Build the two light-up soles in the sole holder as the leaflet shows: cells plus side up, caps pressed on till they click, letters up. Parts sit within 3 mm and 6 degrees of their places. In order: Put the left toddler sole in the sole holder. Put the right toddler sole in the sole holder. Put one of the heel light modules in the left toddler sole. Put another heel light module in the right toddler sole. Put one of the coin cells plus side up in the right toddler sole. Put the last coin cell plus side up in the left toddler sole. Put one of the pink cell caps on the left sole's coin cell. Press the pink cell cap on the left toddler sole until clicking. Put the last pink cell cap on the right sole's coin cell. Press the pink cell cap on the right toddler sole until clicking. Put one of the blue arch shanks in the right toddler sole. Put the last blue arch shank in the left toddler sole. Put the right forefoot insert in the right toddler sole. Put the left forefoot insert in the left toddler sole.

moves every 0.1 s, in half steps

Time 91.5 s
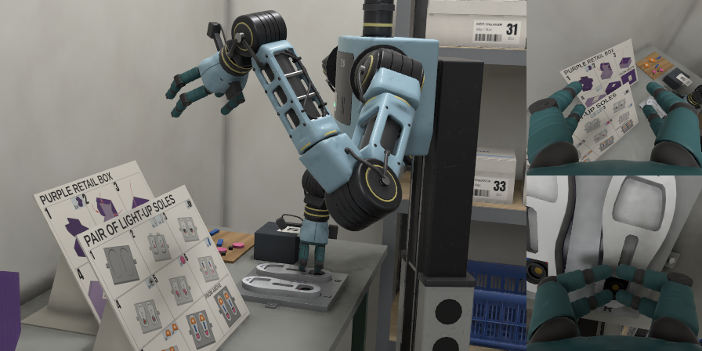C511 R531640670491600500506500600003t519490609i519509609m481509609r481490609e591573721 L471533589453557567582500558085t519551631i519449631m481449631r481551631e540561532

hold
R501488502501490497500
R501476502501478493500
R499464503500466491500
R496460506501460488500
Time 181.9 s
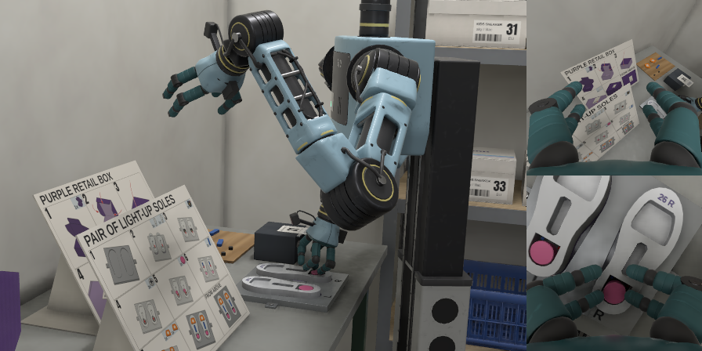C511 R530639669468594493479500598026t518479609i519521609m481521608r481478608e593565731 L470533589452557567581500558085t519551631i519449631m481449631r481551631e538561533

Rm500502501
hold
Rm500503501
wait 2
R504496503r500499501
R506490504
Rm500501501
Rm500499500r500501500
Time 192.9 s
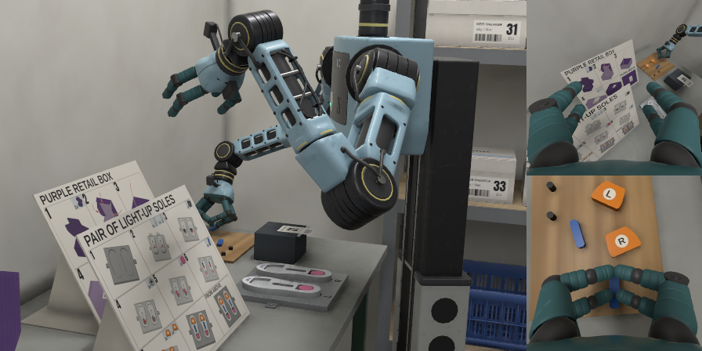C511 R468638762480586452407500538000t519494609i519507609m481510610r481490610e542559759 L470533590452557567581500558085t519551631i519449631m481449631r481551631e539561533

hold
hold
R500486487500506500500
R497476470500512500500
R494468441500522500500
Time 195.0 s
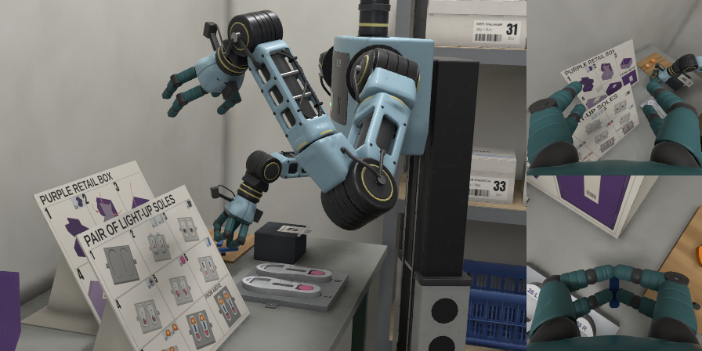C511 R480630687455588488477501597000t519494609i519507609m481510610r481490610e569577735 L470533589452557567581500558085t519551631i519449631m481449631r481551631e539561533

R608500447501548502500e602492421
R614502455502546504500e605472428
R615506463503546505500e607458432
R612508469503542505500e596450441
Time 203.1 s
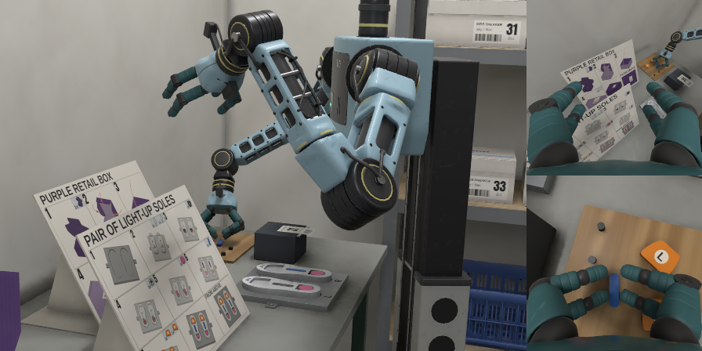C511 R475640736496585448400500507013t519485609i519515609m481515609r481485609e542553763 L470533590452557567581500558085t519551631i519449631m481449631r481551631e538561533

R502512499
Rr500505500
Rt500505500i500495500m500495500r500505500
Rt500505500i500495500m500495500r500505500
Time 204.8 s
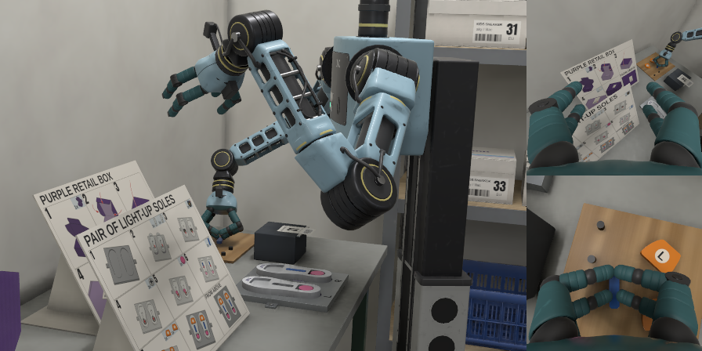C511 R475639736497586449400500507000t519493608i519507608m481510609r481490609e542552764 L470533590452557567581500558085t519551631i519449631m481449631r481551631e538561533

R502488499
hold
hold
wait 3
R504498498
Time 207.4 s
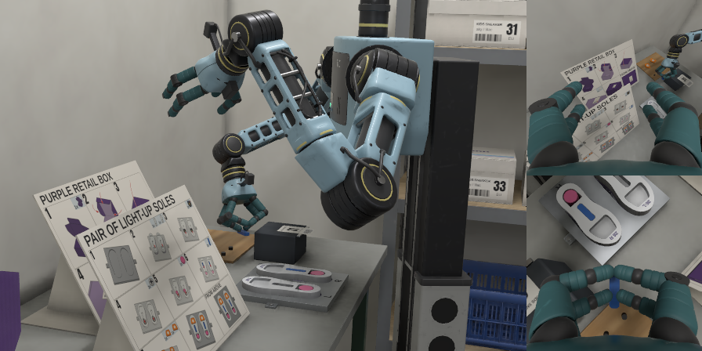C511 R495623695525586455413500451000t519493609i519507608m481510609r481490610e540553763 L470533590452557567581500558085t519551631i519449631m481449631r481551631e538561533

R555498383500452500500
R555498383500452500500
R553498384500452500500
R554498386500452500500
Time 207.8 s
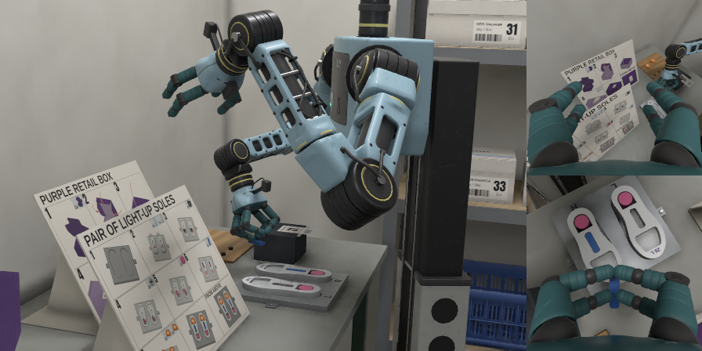C511 R504623676537586464430500429000t519493609i519507608m481510609r481490610e534566752 L470533590452557567581500558085t519551631i519449631m481449631r481551631e538561532

R556500385500452500500
R556502385498452501500
R553506388498454501500
R546516405500460500500
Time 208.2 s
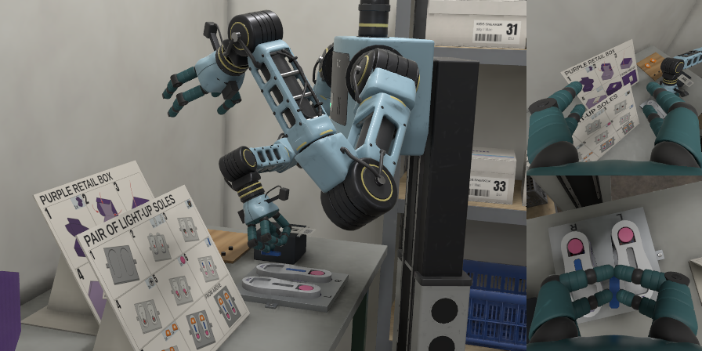C511 R513624657545586476452500412000t519493609i519507608m481510609r481490610e527576737 L470533589452557567581500558085t519551631i519449631m481449631r481551631e538561532

R537528425500468500500
R526540448500478500500
R520548466498486501500
R511550481498492501500
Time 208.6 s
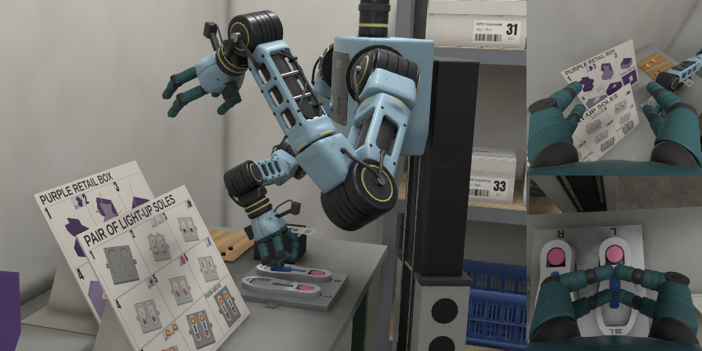C511 R518630646549586483467501406000t519493609i519507608m481510609r481490610e524580725 L470533589452557567581500558085t519551631i519449631m481449631r481551631e538561532

R507544492
R502528499
hold
hold
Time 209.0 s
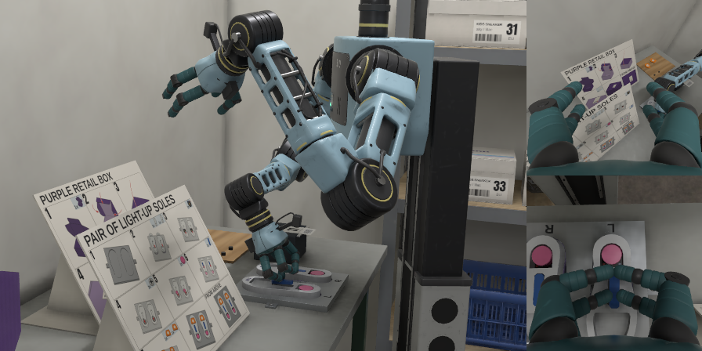C511 R519635645549586484468500405000t519493609i519507608m481510609r481490610e524581723 L470533589452557567581500558085t519551631i519449631m481449631r481551631e538561533

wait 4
R502500504
hold
hold
hold
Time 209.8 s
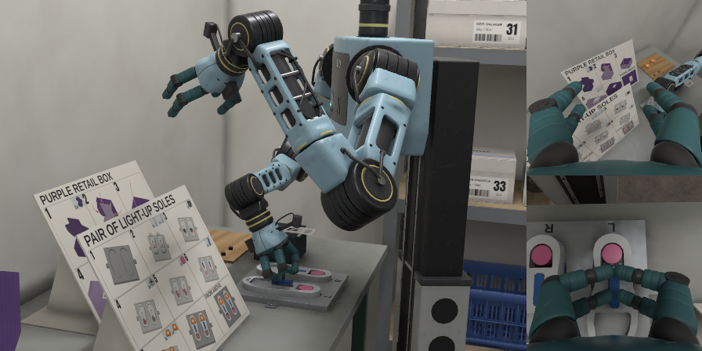C511 R519636645549586484468500405000t519493609i519507608m481510609r481490610e524581724 L470533589452557567581500558085t519551631i519449631m481449631r481551631e538561533

R502500504500498500500
R503502505
R503504505
R503508505500498500500
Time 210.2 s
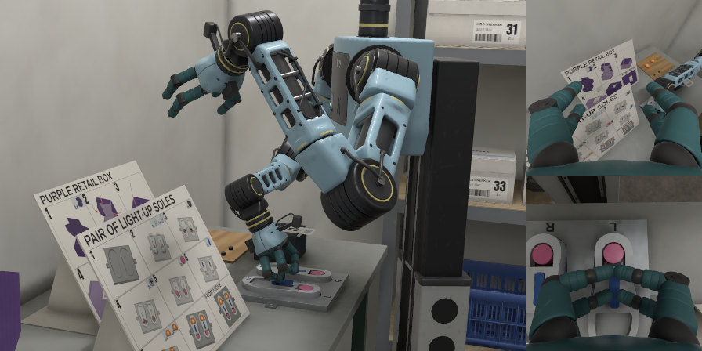C511 R519636646549586484469500405000t519493609i519507608m481510609r481490610e524581724 L470533589452557567581500558085t519551631i519449631m481449631r481551631e538561533

R504510503
R503510501
hold
hold
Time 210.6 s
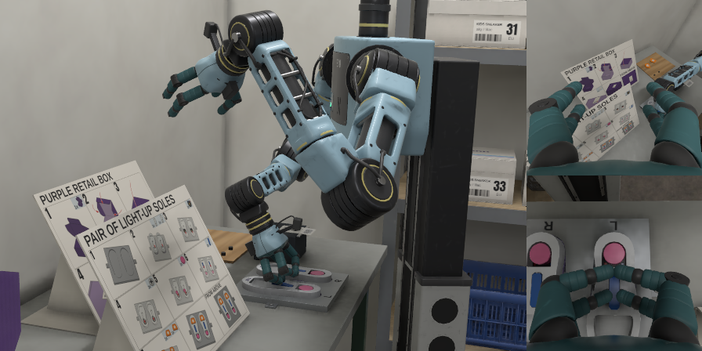C511 R519637646549586484470500405000t519493609i519507608m481510609r481490609e524581723 L470533589452557567581500558085t519551631i519449631m481449631r481551631e538561533

hold
hold
hold
hold
R504500503
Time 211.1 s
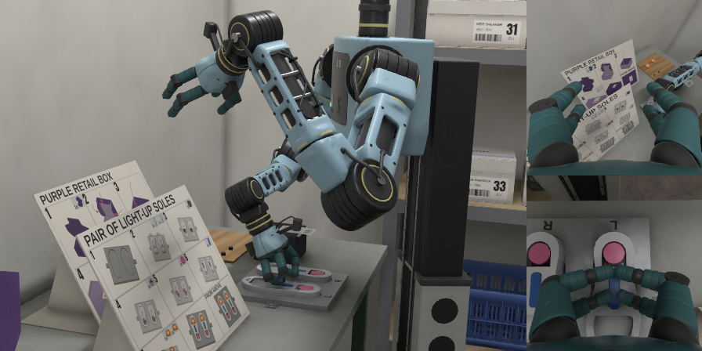C511 R519638646549586484470500405000t519493609i519507608m481510609r481490609e524581723 L470533589452557567581500558085t519551631i519449631m481449631r481551631e538561533

hold
hold
R503500501
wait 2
Rt500500499i500500499
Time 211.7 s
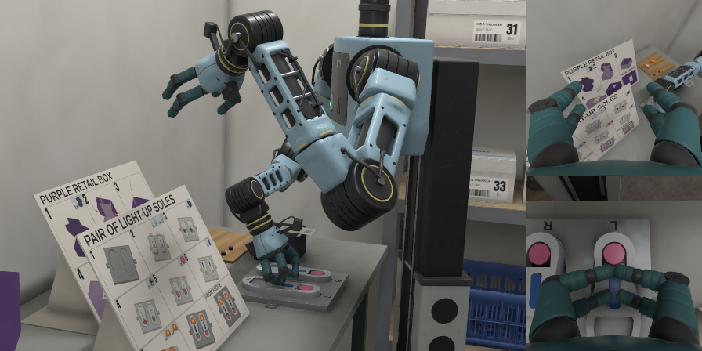C511 R519638646549586484470500405000t519493609i519507608m481510609r481490609e525581723 L470533589452557567581500558085t519551631i519449631m481449631r481551631e538561533

Rt500497500i500503500m500500499r500500499
Rt500494501i500506501m500503500r500497500
Rt500493501i500507501m500504500r500496500
Rr500496500
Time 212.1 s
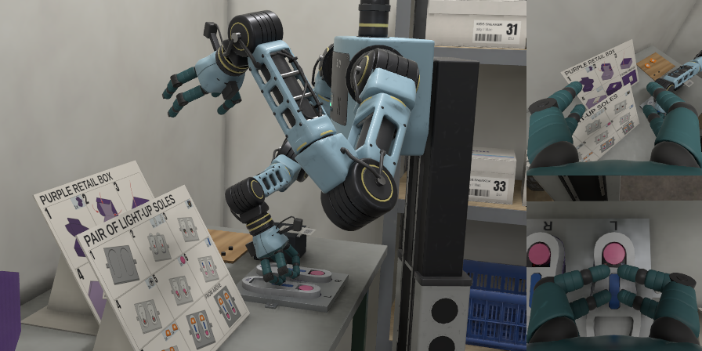C511 R519638646549586484470500405009t519487609i519512609m481512609r481488609e525581723 L470533589452557567581500558085t519551631i519449631m481449631r481551631e538561533

Rm500503500r500496500
hold
Rm500502500r500499500
Rm500501500
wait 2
R500482504
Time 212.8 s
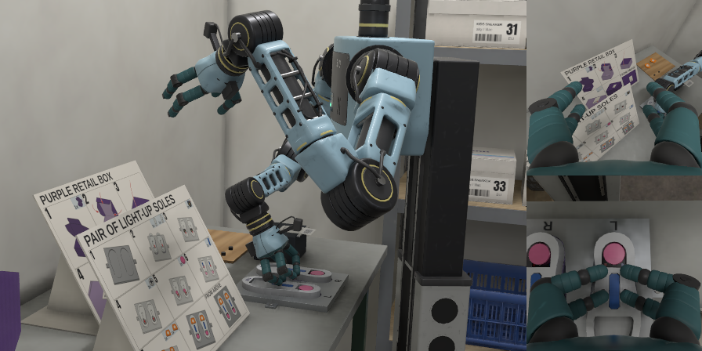C511 R519638646549586484470500405013t519485609i519514609m481515609r481485609e525581723 L470533589452557567581500558085t519551631i519449631m481449631r481551631e538561533

R497464512t500494500i500506500m500506500r500494500
R484446536501498502500t500489500i500511501m500511501r500489501
R469444566501494502500m500510501r500490501
R454458595501490502500
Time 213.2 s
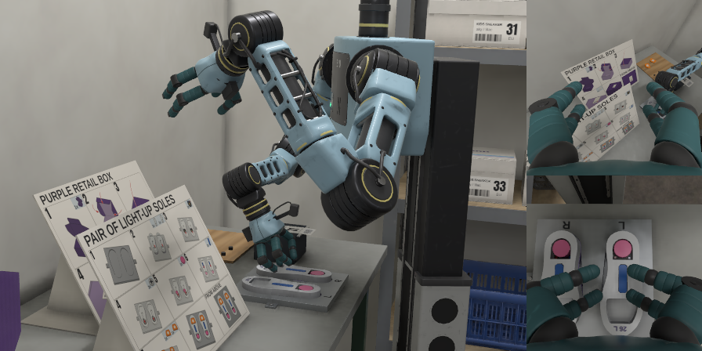C511 R516629652548586485471500404031t518476609i519523610m481524610r481476610e524579728 L470533589452557567581500558085t519551631i519449631m481449631r481551631e539561533

R445476612501488502500
R440490621501488502500
R437496625501488502500
R437498625502488504500
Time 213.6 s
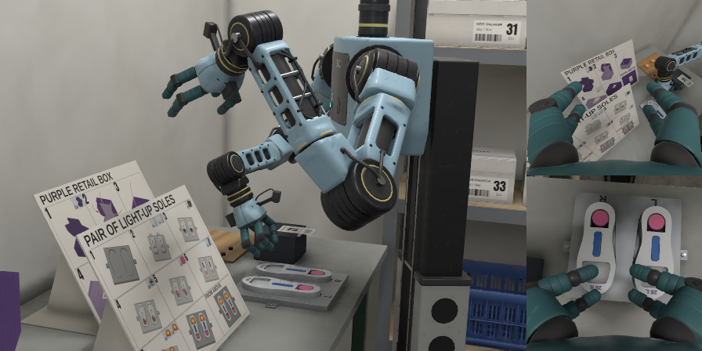C511 R506628672548587488478499403034t518475609i519525610m481525610r481475610e523572740 L470533589452557567581500558085t519551631i519449631m481449631r481551631e539561533

R437498625502488504500
R438498622502488504500
R438500622502488504500
R438500622502488504500
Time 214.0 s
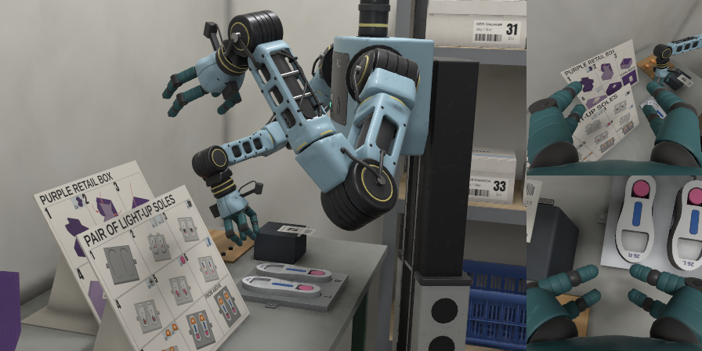C511 R495628693547588492485499401034t518475609i519525610m481525610r481475610e523564749 L470533589452557567581500558085t519551631i519449631m481449631r481551631e539561533

R439500624502488504500
R439498624502488504500
R439498624502488504500
R438498622502488504500
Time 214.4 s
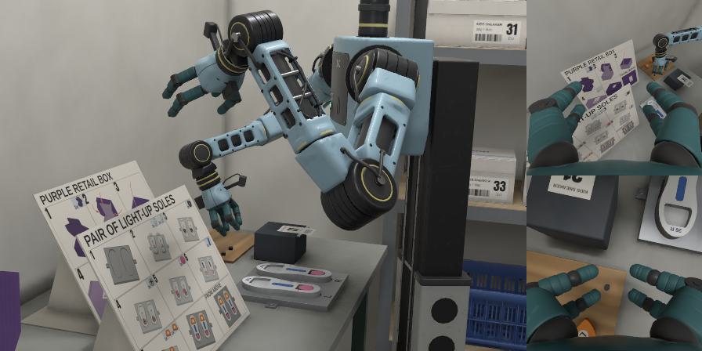C511 R484628713546589495491499400034t518475609i519525610m481525610r481475610e522558754 L470533590452557567581500558085t519551631i519449631m481449631r481551631e539561533

R438500622502488504500
R438498622503488505500
R438500622503488505500
R440506617503488505500
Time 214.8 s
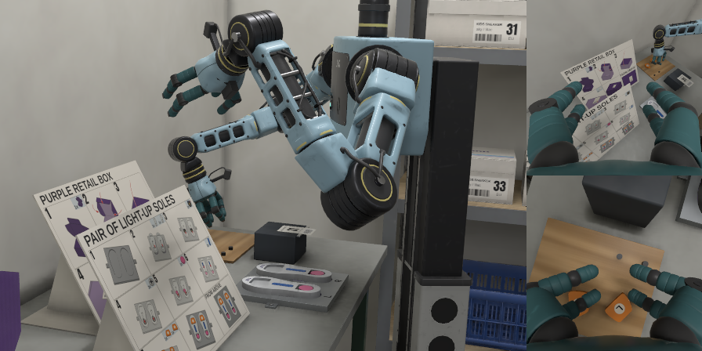C511 R473628734544590498498499400034t518475609i519525610m481525610r481475610e520555755 L470533590452557567581500558085t519551631i519449631m481449631r481551631e539561533

R446514610502490504500
R455530588502492504500
R467544566502492504500
R480552538
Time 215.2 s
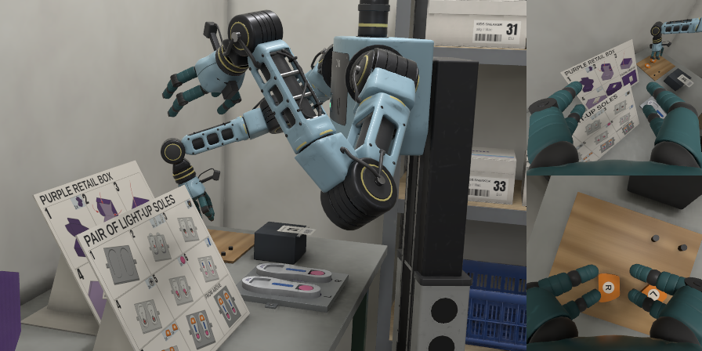C511 R466633749543590499502498400034t518475609i519525610m481525610r481475610e514555751 L470533590452557567581500558085t519551631i519449631m481449631r481551631e539561533

R492550520
R498534505504498503500
hold
hold
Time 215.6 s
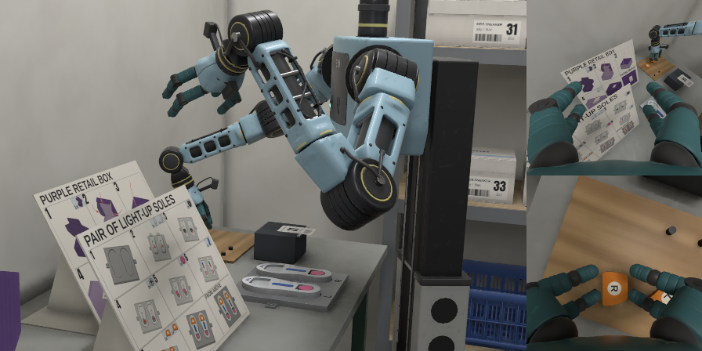C511 R465638750543590501504499400034t518475609i519525610m481525610r481475610e512557747 L470533590452557567581500558085t519551631i519449631m481449631r481551631e539561533

hold
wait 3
R503500496
hold
hold
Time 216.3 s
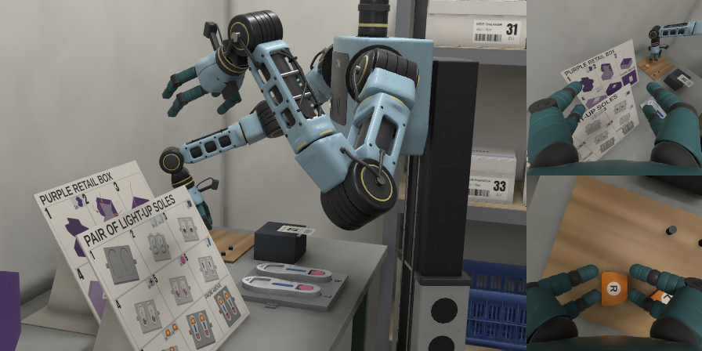C511 R465639750542591501504500400034t518475609i519525610m481525610r481475610e512557747 L470533590452557567581500558085t519551631i519449631m481449631r481551631e539561533

R502498499
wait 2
R502506499
R504514498
R504518498
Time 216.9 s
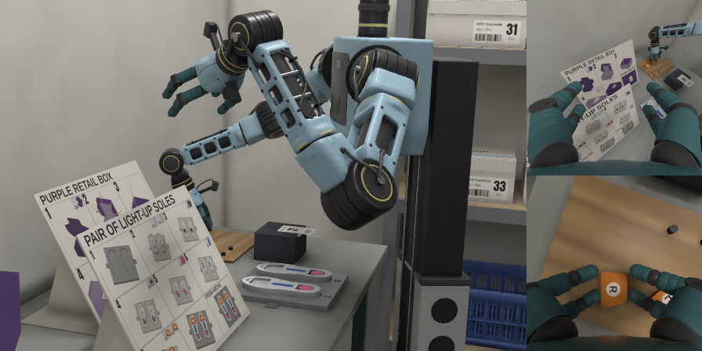C511 R465640750542591501504500400034t518475609i519525610m481525610r481475610e511558747 L470533590452557567581500558085t519551631i519449631m481449631r481551631e539561533

R504518498t500505499i500496499m500496499r500504499
R502512499
R503508501i500496499m500496499r500504499
Rt500505501i500495500m500495500r500505500
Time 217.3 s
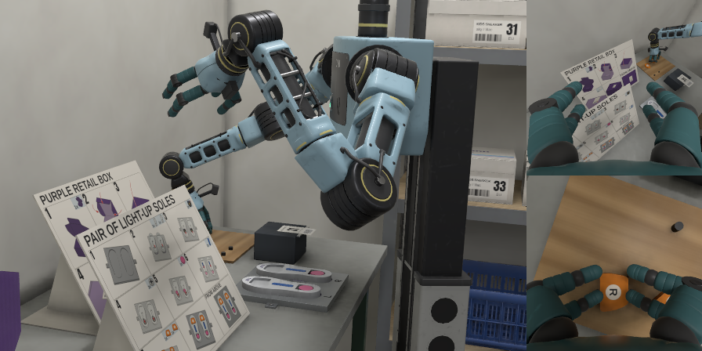C511 R465642750542591501504500400026t518480609i519521609m481522609r481478609e511559745 L470533590452557567581500558085t519551631i519449631m481449631r481551631e539561533

R502500499t500504501i500495500m500495500r500505500
hold
Rt500500499i500499499m500498499r500502499
Ri500500499m500497498r500503498
hold
Ri500500499
hold
R502496499
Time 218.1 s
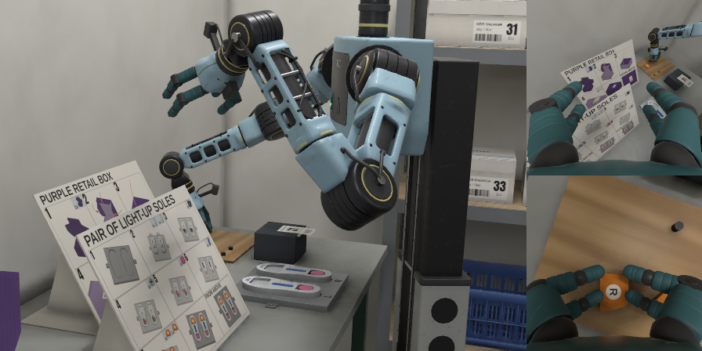C511 R465642750542591501504500400019t518482608i519518608m481521609r481478609e511559745 L470533590452557567581500558085t519551631i519449631m481449631r481551631e539561533

R502490499
R502482499
R504476500
R504480500
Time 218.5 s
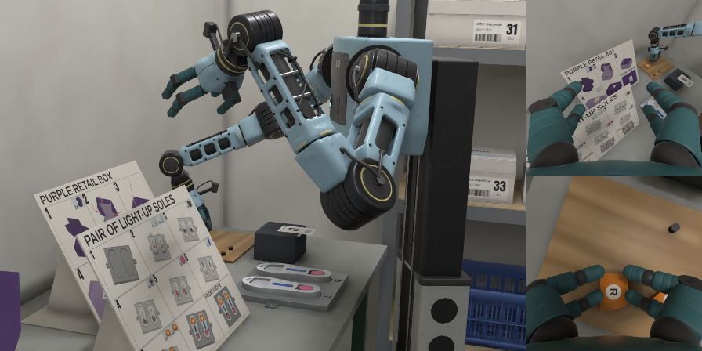C511 R465640750542591501504500400019t518482608i519518608m481521609r481479609e511558747 L470533590452557567581500558085t519551631i519449631m481449631r481551631e539561533

hold
hold
hold
hold
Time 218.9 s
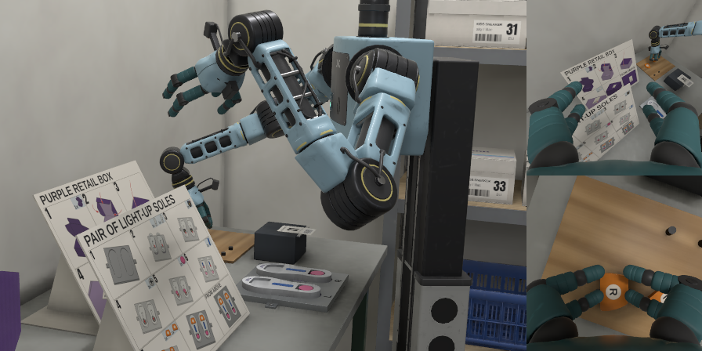C511 R465639750542591501504500400019t518482608i519518608m481521609r481479609e512557747 L470533590452557567581500558085t519551631i519449631m481449631r481551631e539561533

R502480499t500502499i500498499m500495497r500505497
R504458498500502500500i500497498m500494496r500507496
R507426492500508500500
R513408481500514500500t500501499
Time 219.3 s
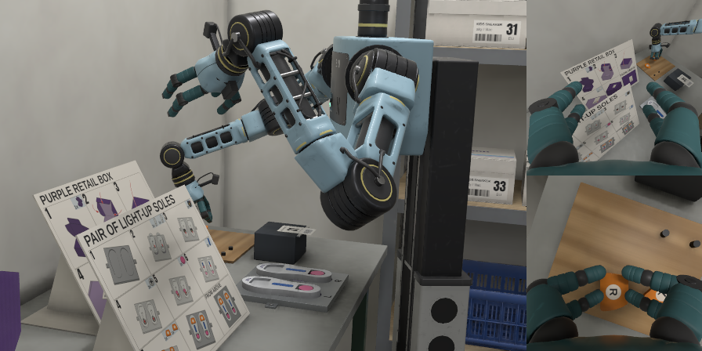C511 R465633750542591501502500400016t518484608i519516606m481521609r481479609e514555750 L470533590452557567581500558085t519551631i519449631m481449631r481551631e539561533

R522410463500526500500i500499500e531464543
R531428450500536500500
R538454440499544498500
R540472435499548498500
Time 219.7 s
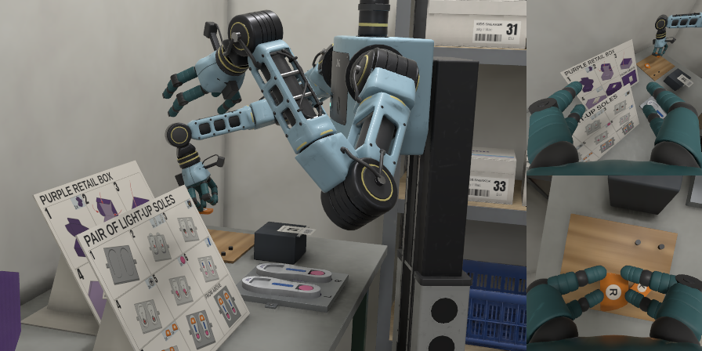C511 R469620742541591495485501401014t518484607i519515606m481521609r481479609e520550758 L470532590452557567581500558085t519551631i519449631m481449631r481551631e539561533

R541488432496550497500
R539494433497550499500
R542498434497550499500
R542498434497548499500
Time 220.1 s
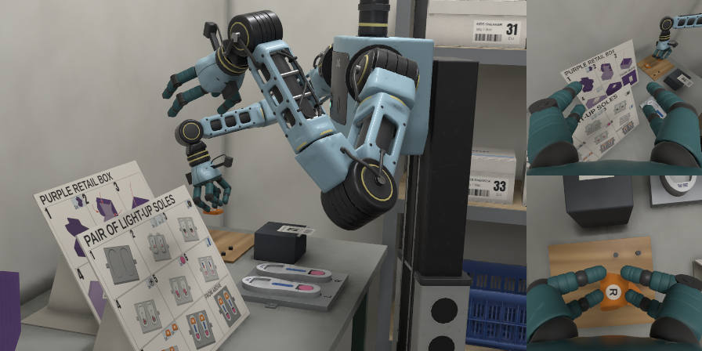C511 R475619731538591483458501409014t518484607i519515606m481521609r481479609e526549761 L470533590452557567581500558085t519551631i519449631m481449631r481551631e539561533

R542500434497548499500
R542500434497548499500
R541500432497550499500
R542500434497550499500
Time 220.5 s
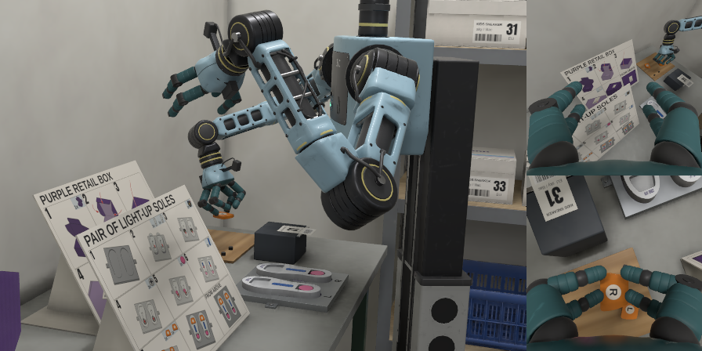C511 R482619720532591474435500424014t518484607i519515606m481521609r481479609e531546764 L470533590452557567581500558085t519551631i519449631m481449631r481551631e539561533

R541500432497550499500
R542500434498550501500
R540498435498548501500
R542498434498548501500
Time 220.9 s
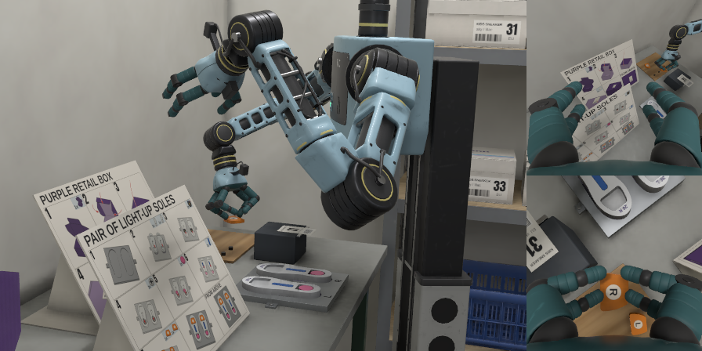C511 R488619709523591466417500445014t518484607i519515606m481521609r481479609e536542767 L470533590452557567581500558085t519551631i519449631m481449631r481551631e539561533

R541498432497548499500
R541500432497550499500
R541500432498550501500
R541500432498548501500
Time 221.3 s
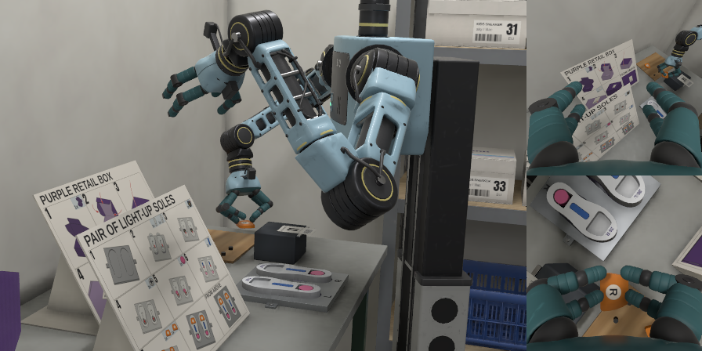C511 R494619698513591460405500470014t518484607i519515606m481521609r481479609e538539768 L470533590452557567581500558085t519551631i519449631m481449631r481551631e539561533

R541500432500548500500
R542500434500548500500
R542502434498548501500
R542504434498548501500
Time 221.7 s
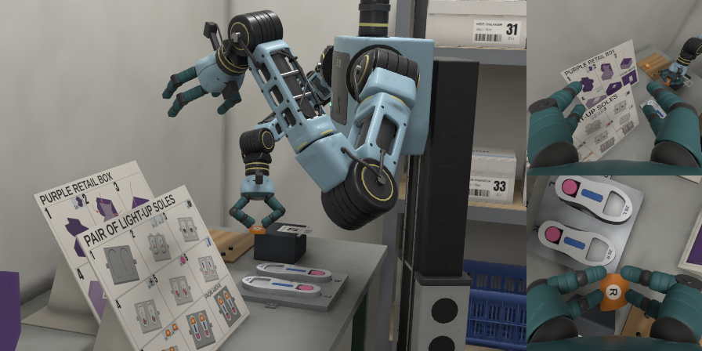C511 R501619687501591459400500497014t518484607i519515606m481521609r481479609e540541768 L470533590452557567581500558085t519551631i519449631m481449631r481551631e539561533

R540514435498546501500
R537524438498544501500
R531538448498536501500
R525546459500528500500
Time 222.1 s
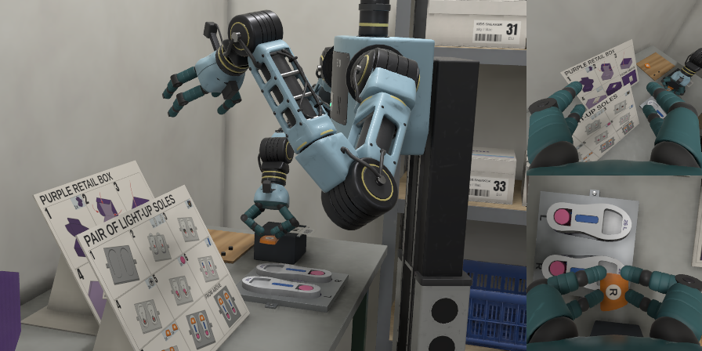C511 R507623676491591459403500522014t518484607i519515606m481521609r481479609e545551764 L470533589452557567581500558085t519551631i519449631m481449631r481551631e539561533

R517554474500518500500
R513558485500512500500
R507556492
R505548497e505522487
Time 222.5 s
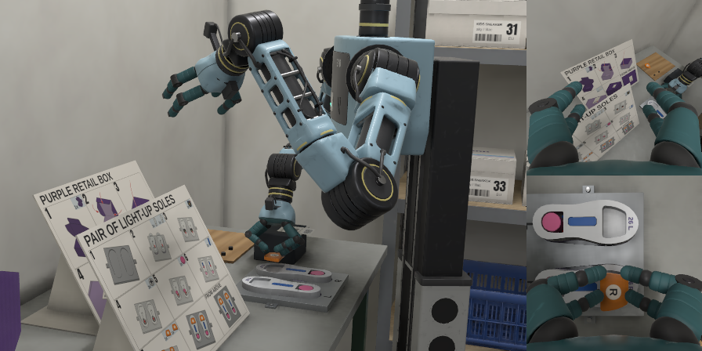C511 R509632673488591460405501531014t518484607i519515606m481521609r481479609e549559760 L470533589452557567581500558085t519551631i519449631m481449631r481551631e539561533

R502530499e500512491
Re498504496
hold
R503500501
